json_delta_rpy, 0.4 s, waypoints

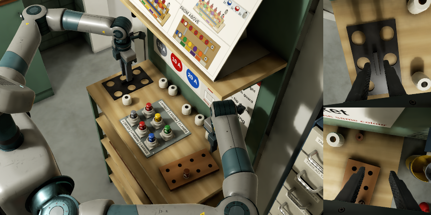R 627 -244 92, 9 0 -100, -5 -100 0, 56. L 598 323 49, 1 0 -100, -6 -100 0, 30. Base. Camera 54 -696 1202, 37 52 -77, 81 -59 -1

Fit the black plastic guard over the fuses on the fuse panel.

{"right": {"position": {"x": 0.1, "y": 0.2, "z": -0.2}}, "left": {"position": {"x": -0.3, "y": 0.6, "z": -22.3}, "rotation": {"roll": 0.0, "pitch": 0.2, "yaw": 0.4}}, "base": {"forward": 0.1, "left": 0.2, "turn_left": 0.0}}
